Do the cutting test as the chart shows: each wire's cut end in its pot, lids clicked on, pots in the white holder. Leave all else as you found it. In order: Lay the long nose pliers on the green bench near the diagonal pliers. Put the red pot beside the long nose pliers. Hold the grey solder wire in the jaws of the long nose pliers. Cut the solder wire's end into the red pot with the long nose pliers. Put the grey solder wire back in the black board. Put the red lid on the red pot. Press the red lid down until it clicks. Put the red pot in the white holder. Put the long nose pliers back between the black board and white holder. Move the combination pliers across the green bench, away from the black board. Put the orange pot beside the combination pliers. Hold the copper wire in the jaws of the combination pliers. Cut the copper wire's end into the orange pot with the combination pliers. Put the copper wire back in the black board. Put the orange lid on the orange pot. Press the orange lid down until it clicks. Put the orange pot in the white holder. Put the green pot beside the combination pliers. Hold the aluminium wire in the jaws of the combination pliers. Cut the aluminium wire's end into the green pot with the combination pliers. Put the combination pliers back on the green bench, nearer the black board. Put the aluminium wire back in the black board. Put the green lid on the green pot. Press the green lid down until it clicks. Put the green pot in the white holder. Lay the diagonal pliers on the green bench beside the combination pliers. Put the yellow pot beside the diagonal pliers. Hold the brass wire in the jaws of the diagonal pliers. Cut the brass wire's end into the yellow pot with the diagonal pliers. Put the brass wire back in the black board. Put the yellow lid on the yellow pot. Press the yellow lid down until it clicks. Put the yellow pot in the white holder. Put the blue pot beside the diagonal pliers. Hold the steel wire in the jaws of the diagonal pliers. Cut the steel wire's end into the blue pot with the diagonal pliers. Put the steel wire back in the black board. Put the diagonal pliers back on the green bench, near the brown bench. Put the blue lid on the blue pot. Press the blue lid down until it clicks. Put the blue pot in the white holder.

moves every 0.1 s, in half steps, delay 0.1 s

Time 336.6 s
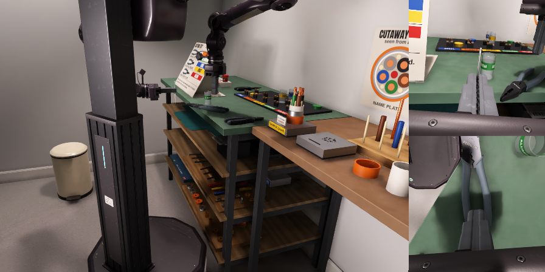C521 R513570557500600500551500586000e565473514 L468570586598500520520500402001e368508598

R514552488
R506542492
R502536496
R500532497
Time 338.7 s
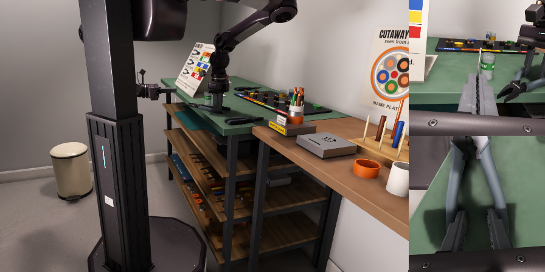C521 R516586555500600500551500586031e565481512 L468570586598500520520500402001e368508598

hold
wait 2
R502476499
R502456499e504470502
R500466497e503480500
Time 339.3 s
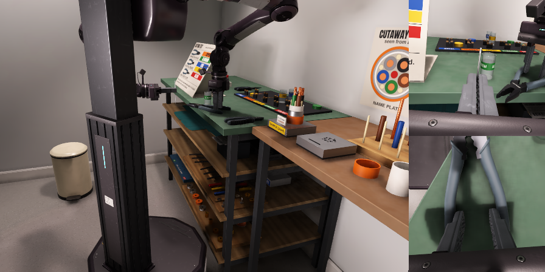C521 R516583555500600500551500586031e565480511 L468570586598500520520500402001e368508598

Re500496500
hold
hold
R499482498508500512540
R500462497514500525540
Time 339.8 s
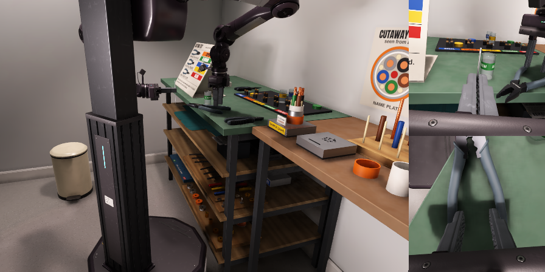C521 R516580555500600500551500586031e566477511 L468570586598500520520500402001e368508598

R509454492518500530540
R512456490518500527540
R508472493512500516540
R502490499504500507540
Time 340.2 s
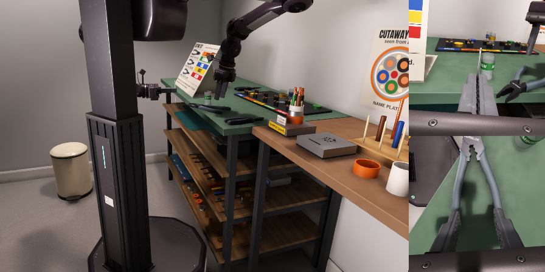C521 R518571554480597512551500586049e572474491 L468570586598500519519500402001e368508598

R498500501500500503540
R498500501500500500538
hold
hold
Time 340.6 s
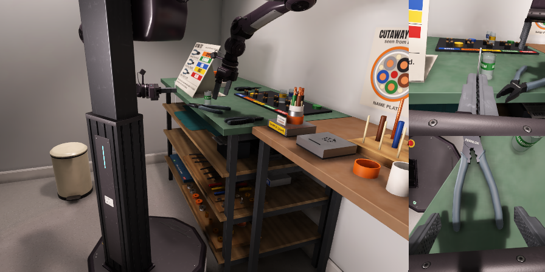C521 R518570554477596513551500586101e572474488 L468570586598500520520500402001e368508598

hold
R500500497 L500500497
hold
R499500498
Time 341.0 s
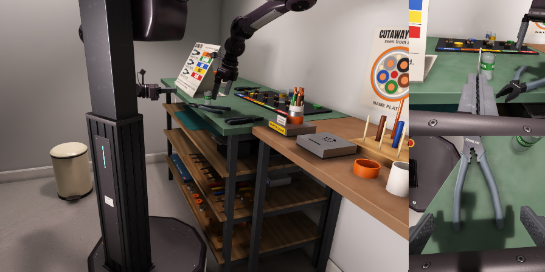C521 R518570554477596513551500586110e572474488 L468570586598500520520500402001e368508598

hold
hold
R497500497
hold
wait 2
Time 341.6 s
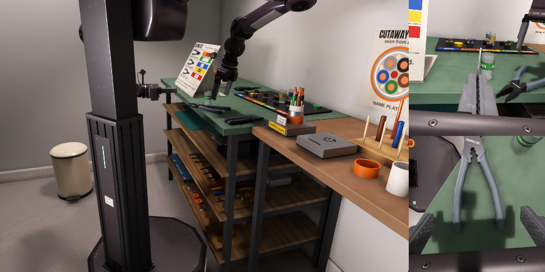C521 R518570554477596513551500586110e572474488 L468570586598500520520500402001e368508598

R512514490504502507500 L516510488500502500500
R527528482509502516500 L533522477
R533536477511502519500 L545526469500502500500
R529538478513502518500 L551526467
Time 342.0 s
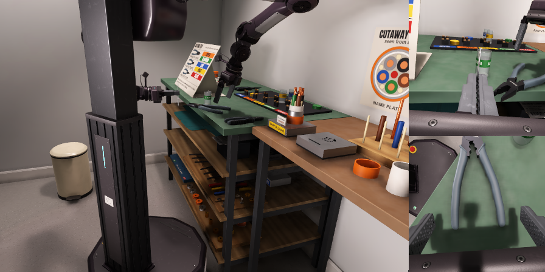C521 R521575552470594517552501586110e572475482 L473574583598500518518500402001e371512597

R518536484509502511500 L543522471
R509532492 L530512480e530522495
R502530499 L512504490
R498530501e502506517 L503500497
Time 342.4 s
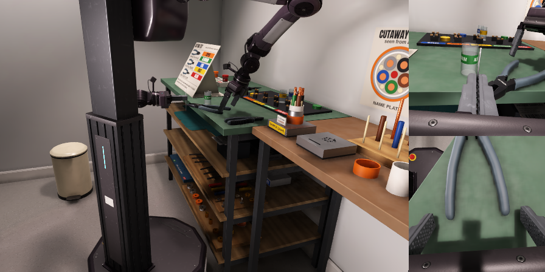C521 R525583549464590522552500585110e571478474 L482577577598500518518500402001e378519594

R499518498500500500500
hold
hold
hold
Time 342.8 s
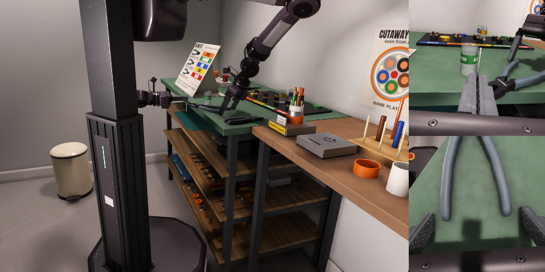C521 R525586549464590522552500585110e571479476 L482577577598500518518500402001e379519594

hold
L497500500
L496500501
hold
hold
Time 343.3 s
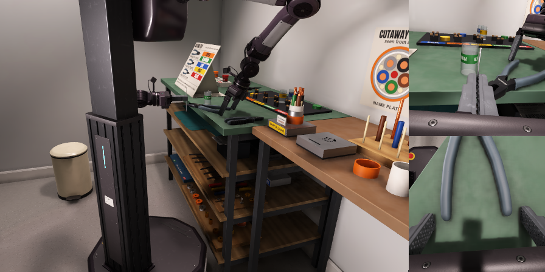C521 R525586549464590522552500585110e571479476 L481578578598500518518500402001e379519594

hold
L515498490
L528498481
L533498477
L533498477
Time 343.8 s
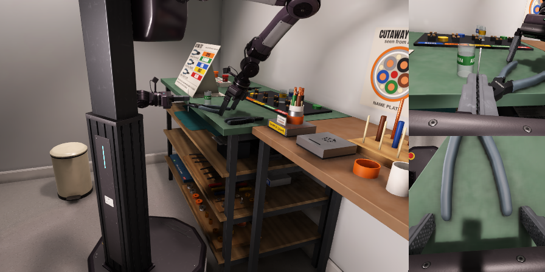C521 R525586549464590522552500585110e571479476 L484577576598500518518500402001e380521594

L531498478502500499500
L525500483
L515500490
hold
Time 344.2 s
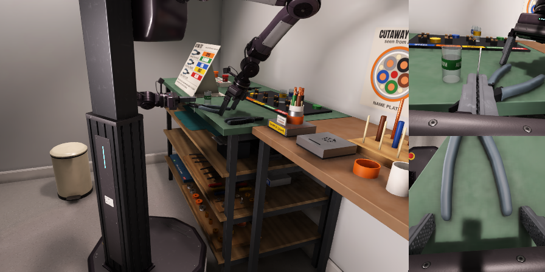C521 R525586549464590522552500585110e571479476 L491577571598500518518500402001e385524592

hold
hold
R497498500500500500495
hold
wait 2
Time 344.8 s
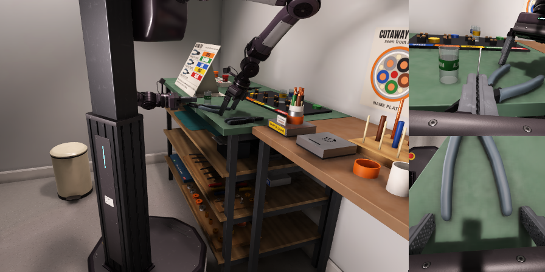C521 R525586549464590522552500585110e571479476 L492577571598500518518500402001e385524591

R499500498500500500495
hold
R499498498500500500495
hold
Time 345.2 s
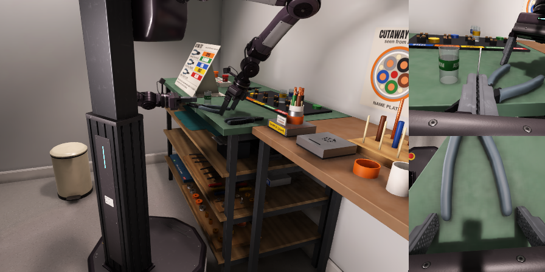C521 R525586549463590522552500585100e571479476 L492577571598500518518500402001e385524591

R497500500500500500495
hold
R497500500500500500495
L497498500
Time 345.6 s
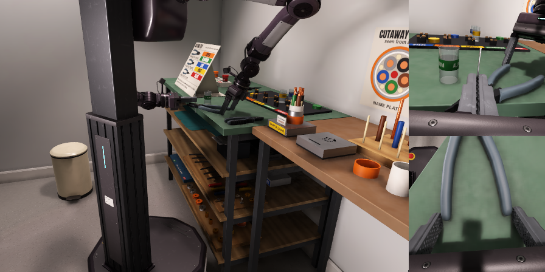C521 R525586549464590522552500585090e571479476 L492577571598500518518500402001e385524591

R497498500500500500495
hold
R499500498500500500495
R499500498
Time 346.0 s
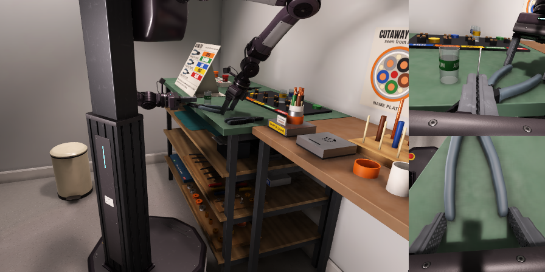C521 R525586549463590522552500585080e571479476 L492577571598500518518500402001e385524591

R499498498500500500495
hold
R497500500500500500495
hold
